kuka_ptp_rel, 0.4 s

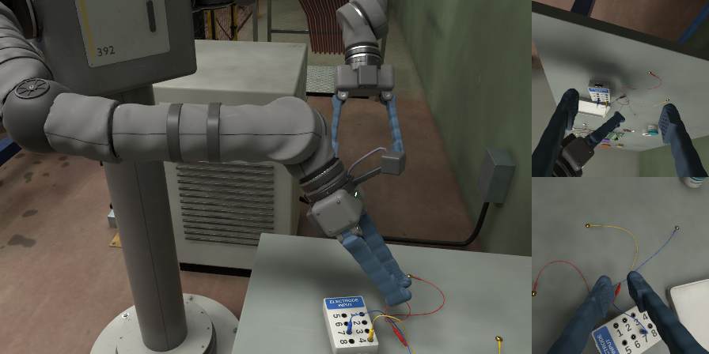R joints 78 5 -82 59 -147 65 2, 779 58 94, 62 23 -75, 57 -79 23, 18. L joints 96 62 -101 116 -118 53 -172, 586 199 156, 51 -40 -76, 63 78 0, 98. Camera 1034 -351 553, -68 51 -53, 60 80 -1

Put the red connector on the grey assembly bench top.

R: PTP_REL {A1 1.88, A2 -4.90, A3 -4.83, A4 -7.50, A5 1.78, A6 0.28, A7 15.99}
R: GRIP(14.9)
L: PTP_REL {A1 0.16, A2 -0.09, A3 -0.06, A4 -0.04, A5 -0.08, A6 0.38, A7 -0.03}
L: GRIP(101.1)
